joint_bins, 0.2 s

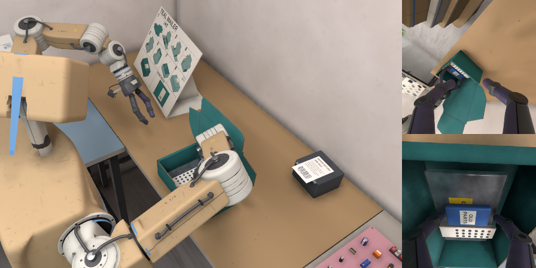R joints 109 3 -120 82 -44 23 -4, 437 -20 39, 0 30 -95, -100 1 0, 95, tips 0 -56 146, 0 55 147. L joints 124 66 -114 117 -49 27 24, 393 234 166, 17 -62 -77, 67 64 -37, 53, tips 0 35 146, 0 -34 146. Torso joints 419. Base. Camera -34 -668 1019, 43 59 -68, 83 -56 3

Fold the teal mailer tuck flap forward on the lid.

136 130 133 132 123 133 130 191 128 128 128 128 128 128 128 128 128 128 128 128 128 106 128 128 128 128 128 128 128 128 128 128
